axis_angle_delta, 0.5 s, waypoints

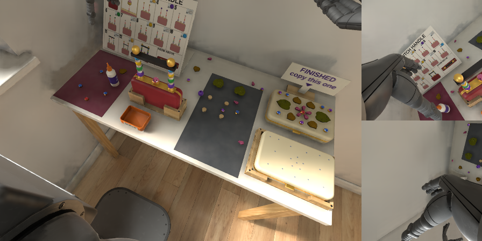R 520 -309 558, 52 71 47, 62 6 -78, 81, tips 13 -10 103, 18 89 104, 3 90 105, -11 90 102, -24 88 86. L 505 142 370, 0 0 -100, -100 0 0, 81, tips 13 10 103, 18 -89 104, 3 -90 105, -11 -90 102, -24 -88 86. Base. Camera 150 -220 644, 47 17 -87, 41 -91 4

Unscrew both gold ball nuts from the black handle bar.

right position: 7.9 6.9 -2.0; rotation: 0.88 0.48 0.02 113.3; thumb: 0.0 0.0 0.0; index: 0.0 0.0 0.0; middle: 0.0 0.0 0.0; ring: 0.0 0.0 0.0; little: 0.0 0.0 0.0
left position: 0.1 0.1 0.0
base: 0.1 0.0 0.0
